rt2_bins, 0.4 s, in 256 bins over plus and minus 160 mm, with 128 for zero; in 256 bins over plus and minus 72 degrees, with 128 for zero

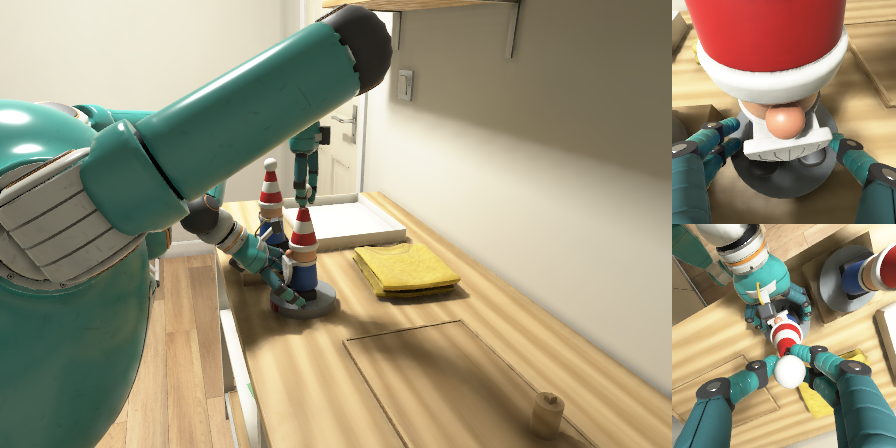R 442 38 222, 0 0 -100, 59 81 0, 9, tips 0 -12 143, 12 14 145, -12 14 145. L 427 46 40, 70 -19 -69, -33 -94 -7, 92, tips 0 55 145, 12 -54 147, -12 -54 147. Base. Camera 43 -727 499, 49 80 -35, 86 -51 3

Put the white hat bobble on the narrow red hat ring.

0 128 128 130 128 128 128 234 128 127 130 128 129 129 128 128 129 128 128 128 128 128 128 59 128 128 128 128 128 128 128 128 128 128 128 128
